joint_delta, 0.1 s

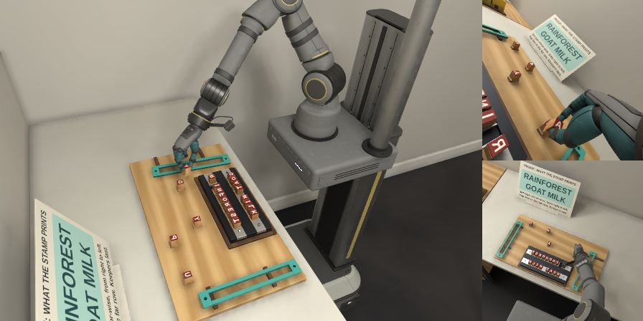R joints 58 31 57 125 -72 2 42, 493 30 85, 6 10 -99, 95 30 9, 6, tips 13 26 104, 13 51 105, 6 38 53. Torso joints 581. Base. Camera 696 795 754, -34 -70 -63, -92 40 5

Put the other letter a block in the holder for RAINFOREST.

R219310249594759418497494t501513496i502488495m500499501 B500500500
